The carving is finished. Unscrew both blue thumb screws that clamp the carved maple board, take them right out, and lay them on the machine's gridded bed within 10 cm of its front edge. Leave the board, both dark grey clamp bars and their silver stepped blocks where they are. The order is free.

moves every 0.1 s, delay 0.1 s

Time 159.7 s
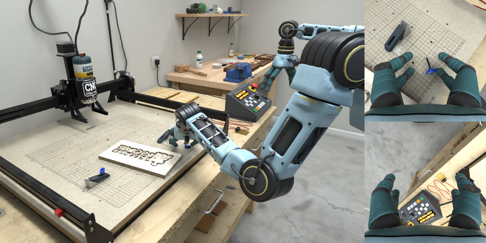C524 R599569498500600500402500480111t519434631i519566631m481566631r481434631e661519452 L499613464493575566599500510048t519533631i519468631m481468631r481532631e546584364

L500491498
L495485495499499500500
L489480491498499500500
L479477485495499500500
L470478478493499500500
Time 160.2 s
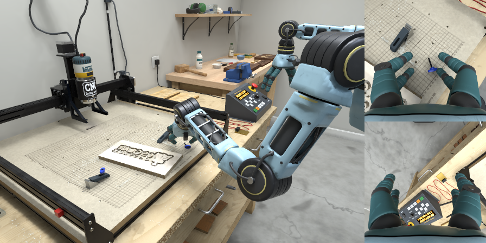C524 R599569498500600500402500480111t519434631i519566631m481566631r481434631e661519452 L497608462492576565599500511048t519533631i519468631m481468631r481532631e542583364

L462480473491498500500
L457483469490498500500
L455485468490497500500
L454488467489497500500
L453491466489497500500
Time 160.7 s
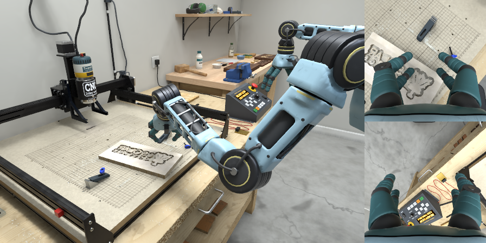C524 R599569498500600500402500480111t519434631i519566631m481566631r481434631e661519452 L478600449491584553599502514048t519533631i519468631m481468631r481532631e530576364

L453492466489497500500
L453495466489497500500
L453496466489497500500
L452498466489497500500
L452499466489497500500
